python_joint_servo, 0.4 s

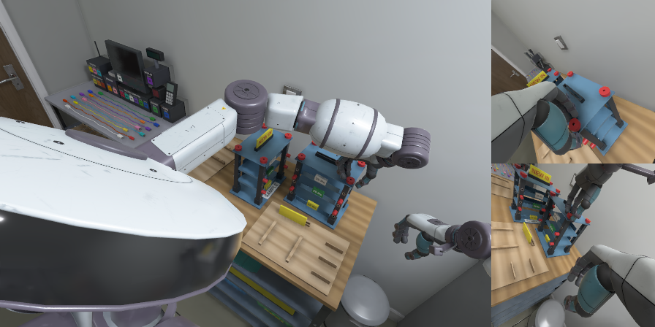R joints 119 58 -111 101 99 -40 -10, 732 -244 197, 1 0 -100, 67 74 1, 31, tips 22 32 153, 33 84 154, 9 83 154. L joints 115 10 -98 74 75 -114 139, 790 -7 270, 0 -1 -100, -17 -98 1, 35, tips 22 -30 153, 33 -85 154, 9 -85 154. Torso joints 514. Base. Camera 68 -180 890, 54 51 -67, 72 -69 5
right.servo_j([2.073, 1.021, -1.936, 1.765, 1.729, -0.704, -0.167])
right.gripper.move(0.031)
right.move_thumb(0.022, 0.032, 0.153)
right.move_index(0.033, 0.084, 0.154)
right.move_middle(0.009, 0.083, 0.154)
left.servo_j([2.001, 0.180, -1.710, 1.300, 1.308, -1.991, 2.431])
left.gripper.move(0.035)
left.move_thumb(0.022, -0.030, 0.153)
left.move_index(0.033, -0.085, 0.154)
left.move_middle(0.009, -0.085, 0.154)
torso.move(0.514)
base.move(0.000, 0.000, 0.000)

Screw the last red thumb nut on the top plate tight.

right.servo_j([2.076, 1.022, -1.936, 1.768, 1.726, -0.704, -0.163])
right.move_index(0.033, 0.083, 0.154)
left.servo_j([2.109, 0.014, -1.988, 0.949, 1.849, -2.017, 2.910])
left.move_thumb(0.021, -0.030, 0.153)
left.move_index(0.033, -0.084, 0.154)
torso.move(0.513)
